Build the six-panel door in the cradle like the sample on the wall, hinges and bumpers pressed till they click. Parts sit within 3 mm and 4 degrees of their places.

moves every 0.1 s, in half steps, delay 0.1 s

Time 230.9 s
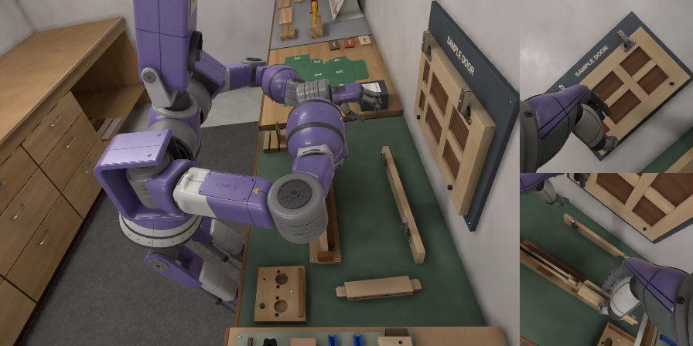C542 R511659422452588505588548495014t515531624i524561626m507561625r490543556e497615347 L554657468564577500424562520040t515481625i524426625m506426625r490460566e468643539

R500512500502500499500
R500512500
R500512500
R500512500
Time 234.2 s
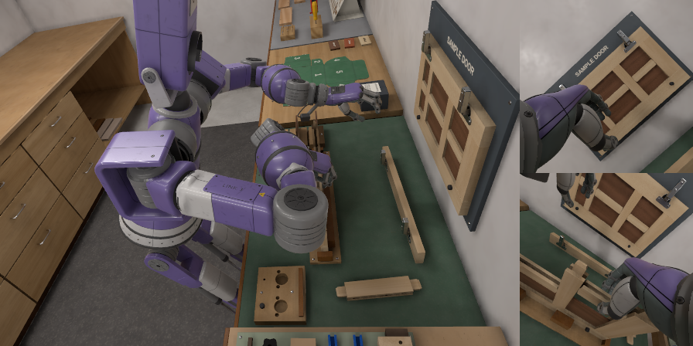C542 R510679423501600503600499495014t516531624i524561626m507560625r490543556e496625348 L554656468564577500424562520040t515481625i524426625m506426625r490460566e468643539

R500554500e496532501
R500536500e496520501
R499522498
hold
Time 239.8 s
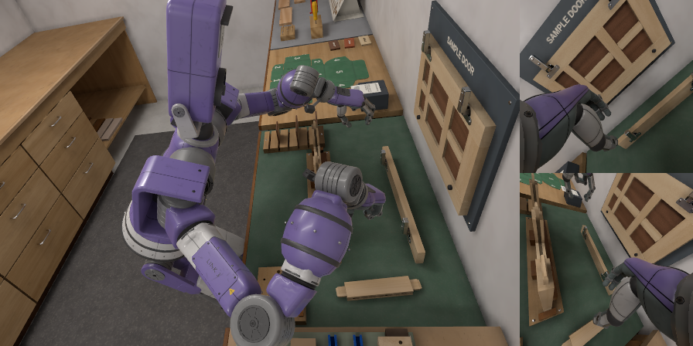C542 R531673382490599495577511563060t515509625i524584625m507585625r490540566e475652316 L547667473525596512404523514040t515481625i524426625m506426625r490460566e486670527

R539572466504454505500
R538566470508454506500
R538564470509452508500
R533558471511454509500
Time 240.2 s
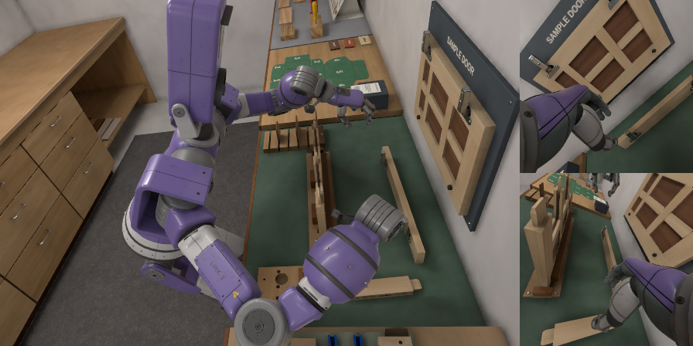C542 R539688375488599496551510586067t515506625i524587625m507588625r490540566e474658318 L547667473525596512404523514040t515481625i524426625m506426625r490460566e486670527

R533560471512454511500
R530558474512454508500
R529562475511454506500
R524564479508460503500
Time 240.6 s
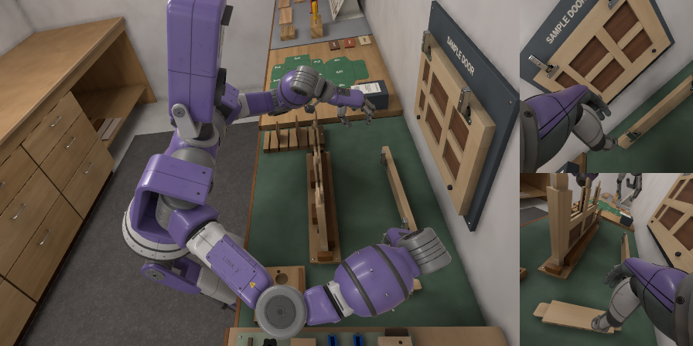C542 R546703369480598500513503599067t515505625i524587625m507588625r490540566e485663329 L547667473525596512404523514040t515481625i524426625m506426625r490460566e486670527

R517562483505470503500
R509552489501484502500
R503538497
R499520498
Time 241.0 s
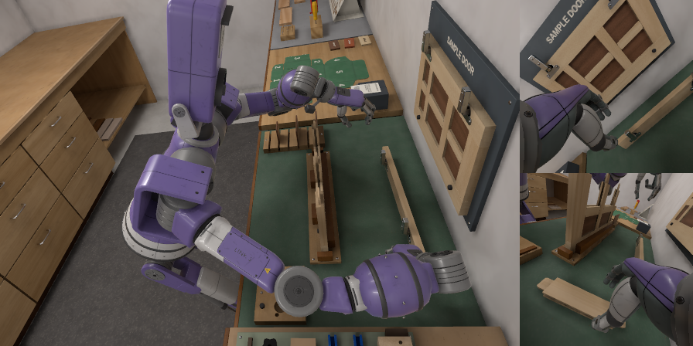C542 R549713367478598500499500600067t515505625i524587625m507588625r490540566e490664337 L547667473525596512404523514040t515481625i524426625m506426625r490460566e486670527

R500506500499500498500
hold
hold
hold
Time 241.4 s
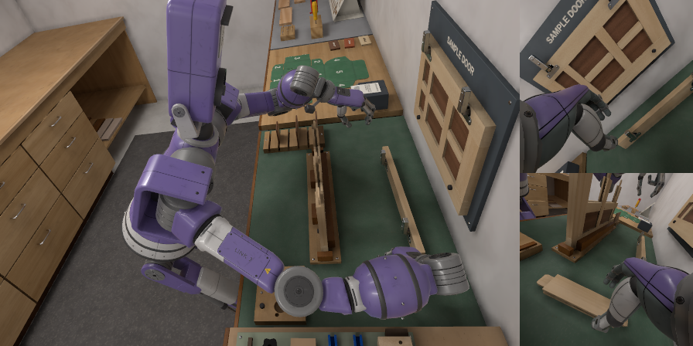C542 R549715367479598499499500600067t515505625i524587625m507588625r490540566e490665337 L547667473525596512404523514040t515481625i524426625m506426625r490460566e486670527

hold
R499510498t500504500i500494500m500495500
R499522498
R499532498t500504500i500494500m500495500
R497536500502500499500t500504500i500495500m500495500
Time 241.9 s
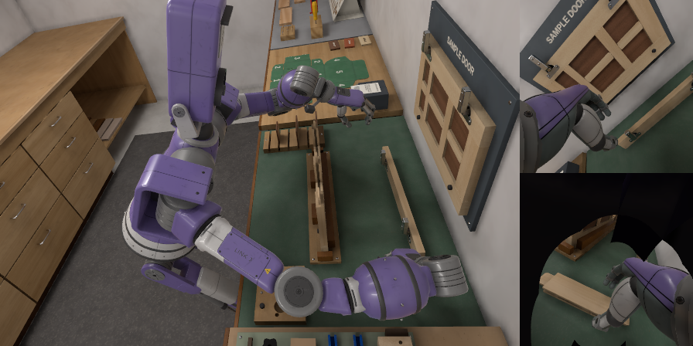C542 R548717367479598499499500600061t515508625i524583625m507585625r490540566e490666338 L547667473525596512404523514040t515481625i524426625m506426625r490460566e486670527

R497532500t500504500i500495500m500495500
R497524500t500504500i500495500m500495500
R497512500t500504500i500495500m500495500
Rt500504500i500496500m500495500
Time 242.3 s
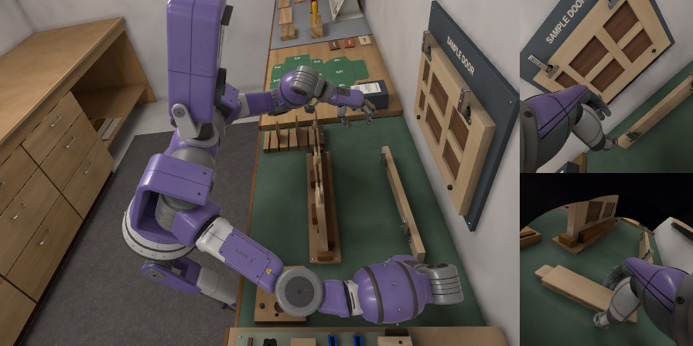C542 R548724367479598500499500600051t515512625i524577625m507579625r490540566e490668339 L547667473525596512404523514040t515481625i524426625m506426625r490460566e486670527

Rt500504500i500496500m500495500
Rt500504500i500496500m500495500
Rt500505500i500496500m500495500
Rt500501500i500501500m500499500
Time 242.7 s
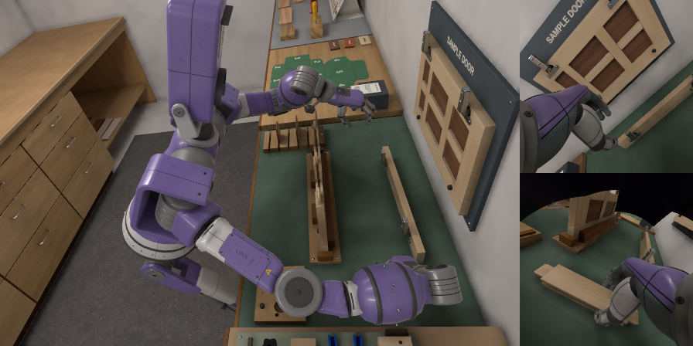C542 R548724367480598500499500600042t515516625i524573625m507573625r490540566e490669339 L547667473525596512404523514040t515481625i524426625m506426625r490460566e486670527

Rt500512498i500496499m499496498r500500499
Rt501523495i499491498m499491497r500500497
Rt502530492i499486497m499487495
R500500500t503527493m500486495r500500497
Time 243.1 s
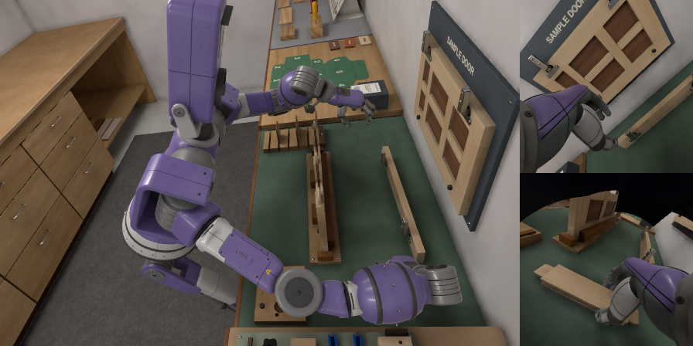C542 R548724367480598500499500600038t515519624i524572625m506572625r490540564e490669339 L547667473525596512404523514040t515481625i524426625m506426625r490460566e486670527

R500498500t503528493i498484497m500484495r500500497 L500498500
R500482500i498484496 L501486502501500504500
R500464500t503528492m499485495r500500497 L503472503502502509500
R501444502e501474483 L504454505502504514500e531450497
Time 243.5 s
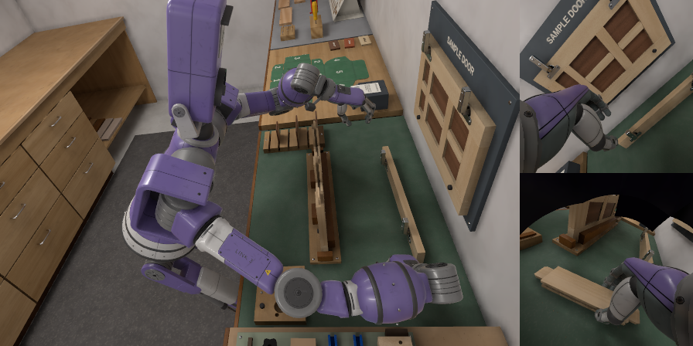C542 R548722367480598500499500600037t515519624i524571625m507571625r490540561e489668338 L547665474523596513403521515040t515481625i524426625m506426625r490460566e487669526

R505426509r500501497 L505436509504506520500e536420506
R514406522500500503500 L506420516507510526500e536398506
R520394536 L504412520507512526500e528394505
R524390543498500501500t502529492r500501498 L503420521499514517500e505412515
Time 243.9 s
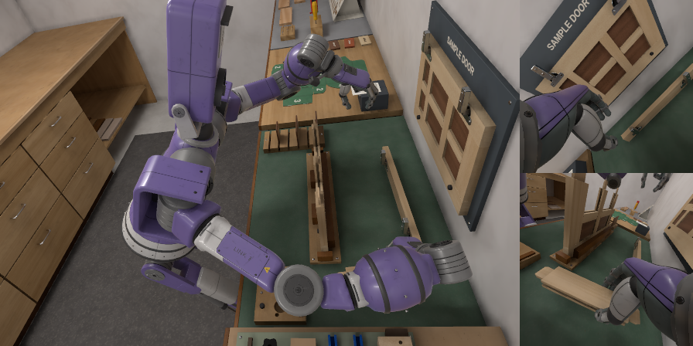C542 R550704370479598500499500600037t515519624i524571625m506571625r490541558e491662336 L548650476508598516402504521040t515481625i524426625m506426625r490460566e494653526

R522390547497500503500 L501434520494516508500e487436525
R518392551 L500458516492514499500e480466525
R513394555497500500500r500501499 L501478510492510494500e482486519
R508394559497502497500 L501490504e488498513
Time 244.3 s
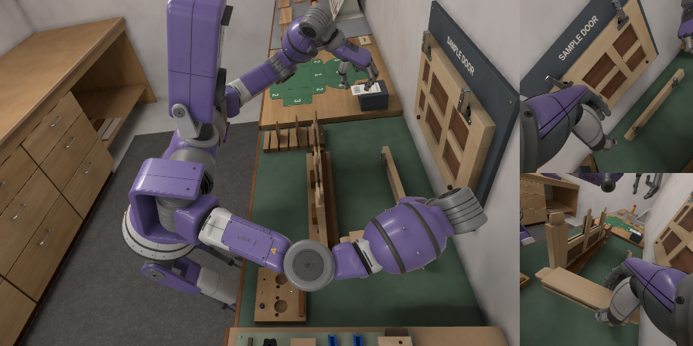C542 R554680380478598498499502600037t515519624i524571625m506571625r490542556e498651342 L548638480505599511405501531040t515481624i524426625m506426625r490460566e493639530

R504396563499504496500
R494402566498506491500
R483406573497506487500
R469418580497506481500
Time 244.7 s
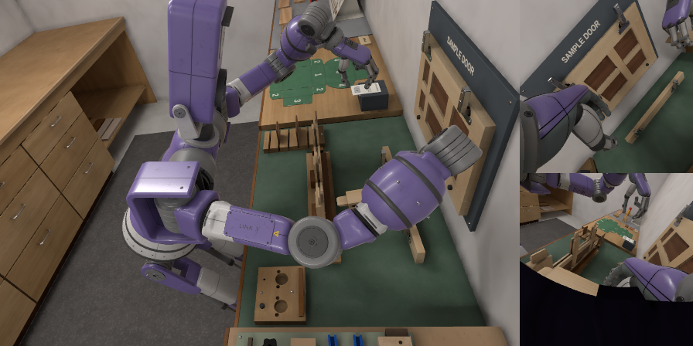C542 R553656396485599496503505600037t515519624i524571625m506571625r490543555e503639348 L548637480506599510405503532040t515481625i524426625m506426625r490460566e492638531

R454428587498506473500e496482493
R443454584501504467500e490494479
R441476575501502465500e490506479
R452492557504500470500
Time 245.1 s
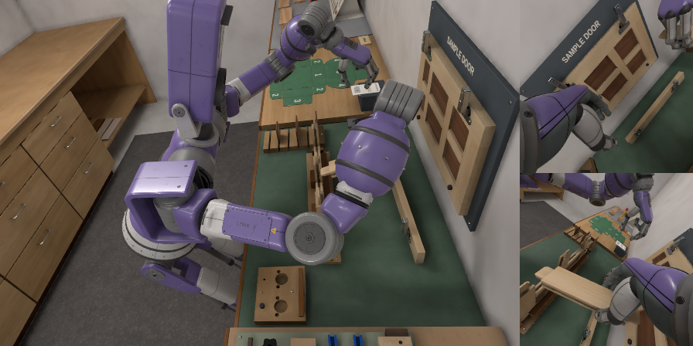C542 R544645413505600495507504600037t515519624i524571625m506571625r490543555e502636347 L548637480506599510405503532040t515481625i524426625m506426625r490460566e492638531

R468498536504500480500
R483500517502498490500
hold
hold
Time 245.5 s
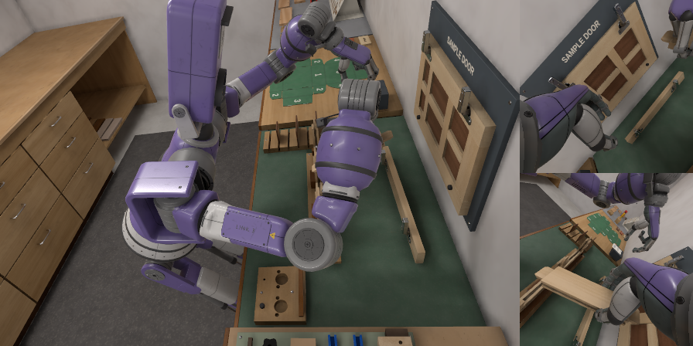C542 R539644419518598496507502600037t515519624i524571625m506571625r490543555e501638345 L548637480506599510405503532040t515481625i524426625m506426625r490460566e492638531

hold
hold
hold
B494504500
B484510500
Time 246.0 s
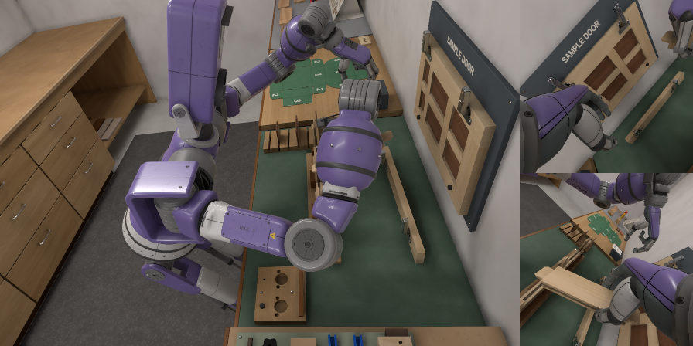C542 R539644419518598497507502600037t515519624i524571625m506571625r490543555e501638345 L548637480506599510405503532040t515481625i524426625m506426625r490460566e492638531

L495498504 B472517500
B463524500
B455529500
B450532500
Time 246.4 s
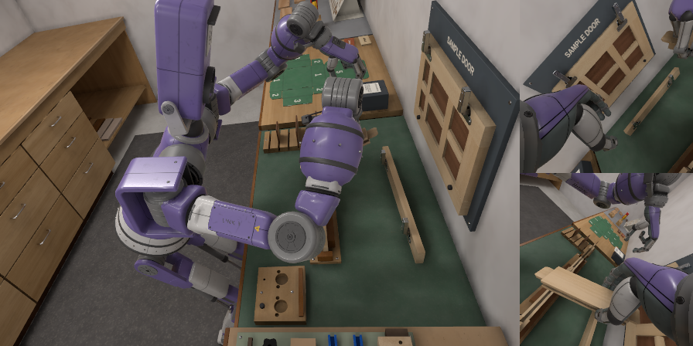C542 R529644426518598497507502600037t515519624i524571625m506571625r490543555e491638352 L538637487506599510405502532040t515481625i524426625m506426625r490460566e482638539

B447533500
B450532500
B452531500
B459526500
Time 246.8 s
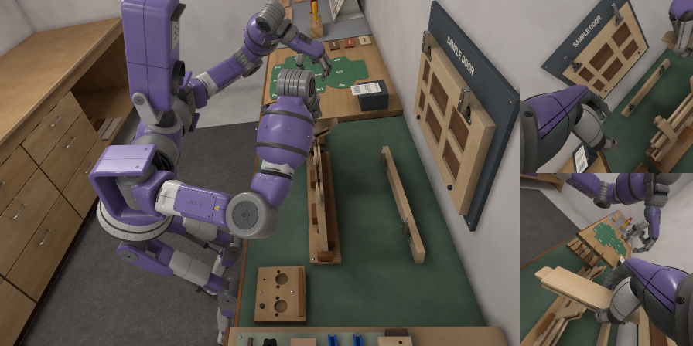C542 R507644443518598497507502600037t515519624i524571625m506571625r490543555e470638368 L516637503506599510405503532040t515481625i524426625m506426625r490460566e461638555

L502502499498500501500 B467521500
B476515500
B487508500
hold
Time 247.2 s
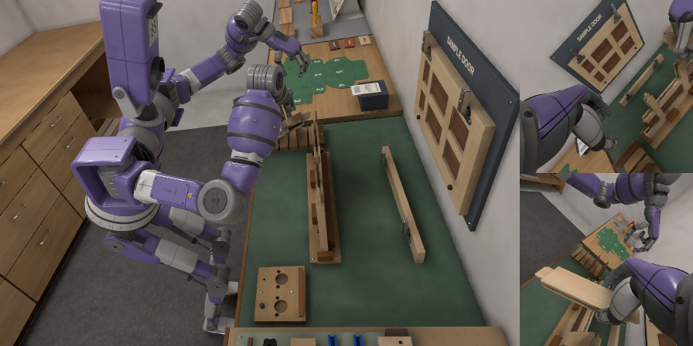C542 R492644454518598497507502600037t515519624i524571625m506571625r490543555e455638379 L501637514506599509405503532040t515481625i524426625m506426625r490460566e446638566

hold
hold
hold
hold
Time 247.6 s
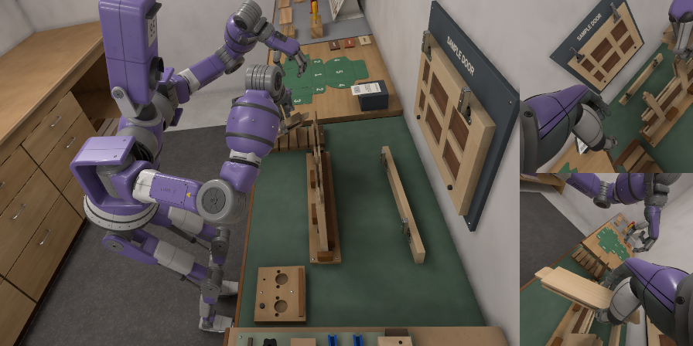C542 R492644454518598497507502600037t515519624i524571625m506571625r490543555e455638380 L502637514506599509405502532040t515481624i524426625m506426625r490460566e445638566

hold
hold
R498512510502498493500
R494526524503494485500
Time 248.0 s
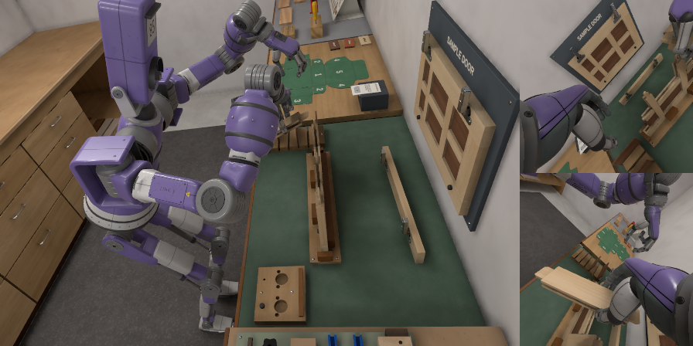C542 R492644454518598497507502600037t515519624i524571625m506571625r490543555e455638380 L501637515506599509405503532040t515481625i524426625m506426625r490460566e445638566

R491542542502492475500
R490552559502492466500
R489554579503490461500
R490552596502492456500
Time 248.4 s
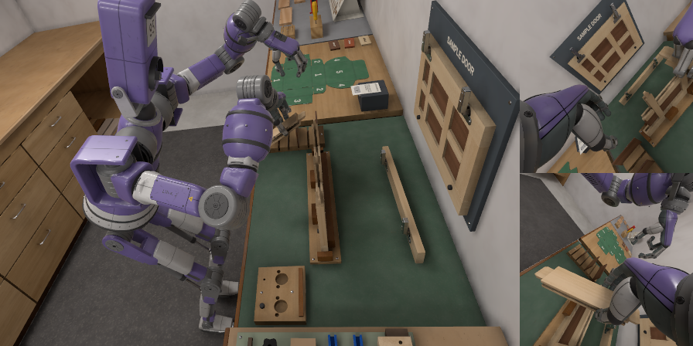C542 R491652463535594500502500600037t515519624i524571625m506571625r490543555e454645380 L501637515506599509405503532040t515481625i524426625m506426625r490460566e445638566

R495542602499494453500
R498536605499494453500
R506530608499496450500
R513524607499500450500
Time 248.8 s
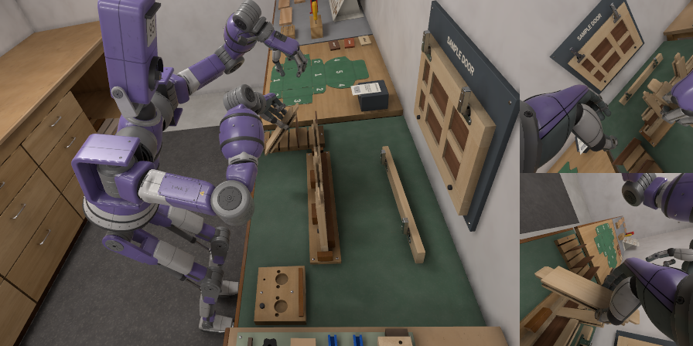C542 R491662487568574503496500600037t515519624i524571625m506571625r490543555e458653396 L501637515506599509405502532040t515481625i524426625m506426625r490460566e445638566

R525520605498502449500
R538518596498502449500
R560520575499504450500
R576522551502506453500
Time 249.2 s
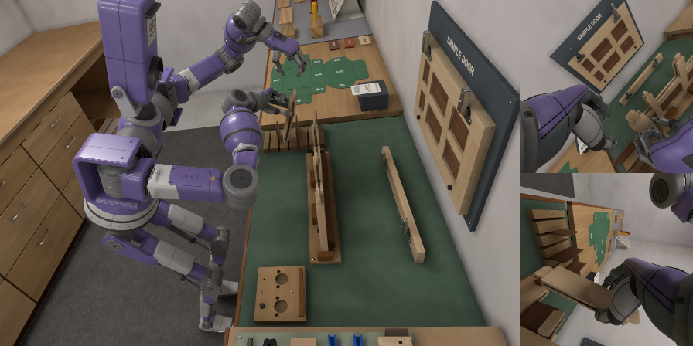C542 R497665507588547501497502600037t515519624i524571625m506571625r490543555e459657410 L501637515506599509405502532040t515481624i524426625m506426625r490460566e445638566

R578528517504504462500e491528513
R565532486505504475500
R540532473
R514528477
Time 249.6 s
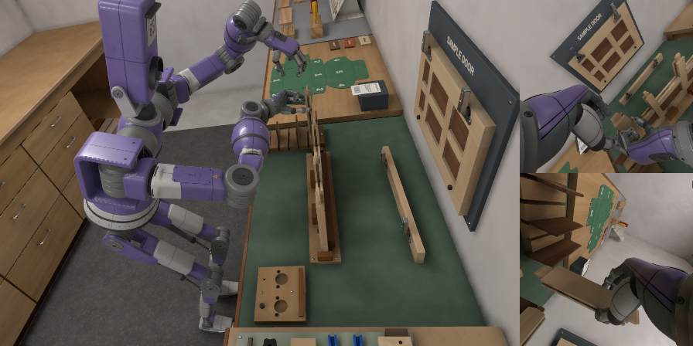C542 R512669512598522499501500600037t515519624i524571625m506571625r490543555e457664415 L501637515506599509405503532040t515481625i524426625m506426625r490460566e445638566

R502516487
hold
hold
hold
hold
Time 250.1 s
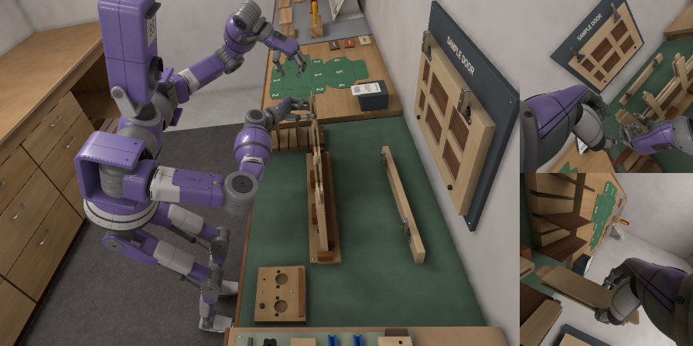C542 R514673509598521499502499600037t515519624i524571625m506571625r490543555e456666412 L501637515506599509405503532040t515481625i524426625m506426625r490460566e445638566

hold
hold
R502498499
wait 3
R499502498
R496506498
R494508500498500501500
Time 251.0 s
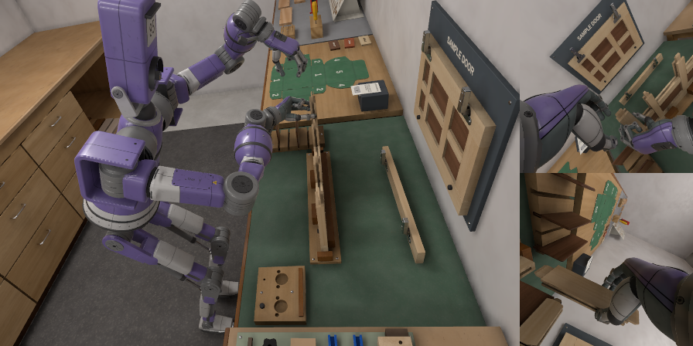C542 R514674509598521499502499600037t515519624i524571625m506571625r490543555e456667412 L501637515506599509405503532040t515481625i524426625m506426625r490460566e445638566

R495506497
R496502493
R499500490
R499500490
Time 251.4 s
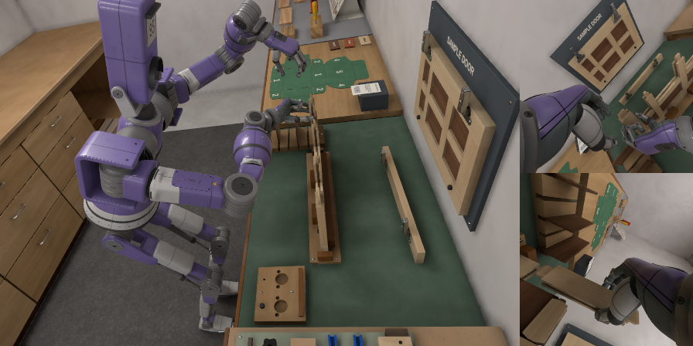C542 R513674508598522498502500600037t515519624i524571625m506571625r490543555e456667411 L501637515506599509405503532040t515481625i524426625m506426625r490460566e445638566

R499500490
R498500489
R500500487
R499500490
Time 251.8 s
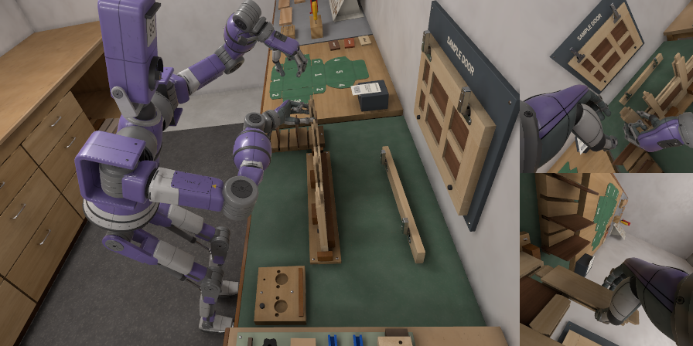C542 R513675505598522498502500600037t515519624i524571625m506571625r490543555e455667408 L501637515506599509405503532040t515481624i524426625m506426625r490460566e445638566

R499498493
hold
hold
Rt500528493i498483496m500487496
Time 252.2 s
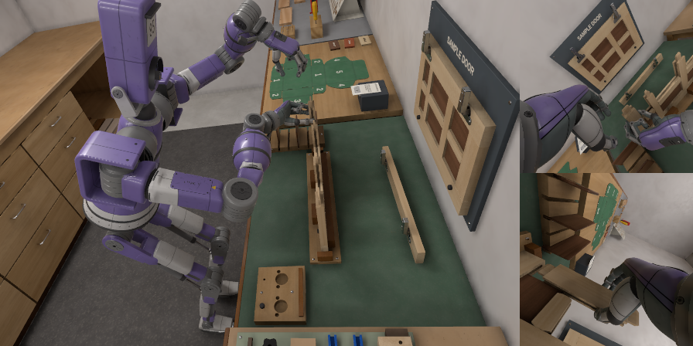C542 R513674504598522499502500600037t517519624i523572625m506571625r490543555e455667407 L501637515506599509405503532040t515481625i524426625m506426625r490460566e445638566

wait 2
R501500504496500501500
R500500513494500502500
R500500516494500502500t499528492
R500498516494500502500
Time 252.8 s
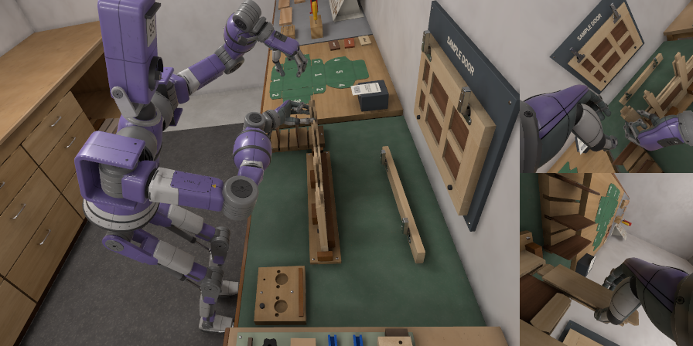C542 R513674505597522498502502600037t516519624i523572625m506571625r490543555e456666409 L501637515506599509405503532040t515481625i524426625m506426625r490460566e445638566

R499498508496500501500
hold
R500500500
hold
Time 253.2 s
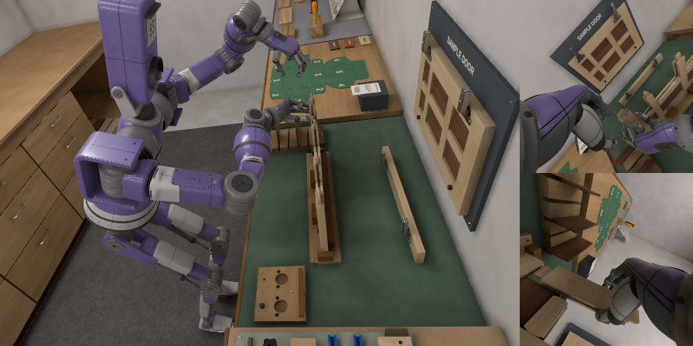C542 R513674507597523497502505600037t514519624i523571625m506571625r490543555e457665411 L501637515506599509405503532040t515481625i524426625m506426625r490460566e445638566

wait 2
R497500497
R496500493503500500500
R496500490507500499500
R498500489507500499500
